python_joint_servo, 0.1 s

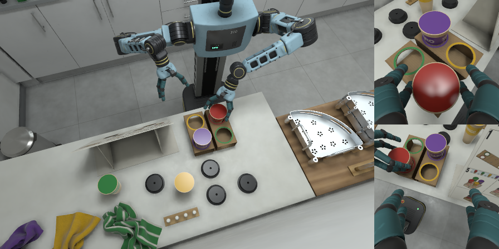R joints 153 98 -115 134 104 -93 107, 373 -305 225, 45 21 -87, 42 -91 0, 112, tips 19 -66 131, 19 66 131, -19 66 131, -19 -66 131. L joints 123 12 -115 109 -101 40 -25, 469 -107 121, 47 -44 -77, -68 -73 0, 103, tips 19 60 131, 19 -59 132, -19 -49 134, -19 48 134. Torso joints 624. Base. Camera 945 -323 1087, -41 5 -91, 16 99 -2
right.servo_j([2.670, 1.702, -2.001, 2.340, 1.815, -1.627, 1.867])
right.gripper.move(0.112)
right.move_thumb(0.019, -0.066, 0.131)
right.move_index(0.019, 0.066, 0.131)
right.move_middle(-0.019, 0.066, 0.131)
right.move_ring(-0.019, -0.066, 0.131)
left.servo_j([2.154, 0.209, -2.012, 1.894, -1.771, 0.701, -0.439])
left.gripper.move(0.103)
left.move_thumb(0.019, 0.060, 0.131)
left.move_index(0.019, -0.059, 0.132)
left.move_middle(-0.019, -0.049, 0.134)
left.move_ring(-0.019, 0.048, 0.134)
torso.move(0.624)
base.move(0.000, 0.000, 0.000)

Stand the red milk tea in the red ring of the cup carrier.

right.servo_j([2.670, 1.701, -2.001, 2.338, 1.815, -1.627, 1.866])
left.servo_j([2.151, 0.207, -2.014, 1.891, -1.772, 0.700, -0.440])
left.gripper.move(0.104)
left.move_index(0.019, -0.060, 0.132)
left.move_middle(-0.019, -0.046, 0.135)
left.move_ring(-0.019, 0.047, 0.135)
